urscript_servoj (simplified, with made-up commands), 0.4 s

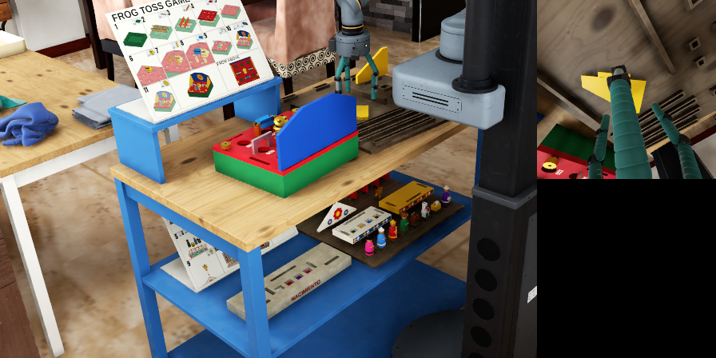R joints 75 -74 65 75 -12 46 -11, 552 -155 66, 0 0 -100, -2 -100 0, 107. Torso joints 854. Base. Camera -752 1308 816, 68 -57 -46, -67 -74 -8
servoj([1.3009, -1.2908, 1.1401, 1.3166, -0.2029, 0.7960, -0.1999])
rq_move(42)
set_torso([0.854])
set_base([0.000, 0.000, 0.0000])

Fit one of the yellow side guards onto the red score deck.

servoj([1.2766, -1.2707, 1.2288, 1.2850, -0.1852, 0.7362, -0.1801])
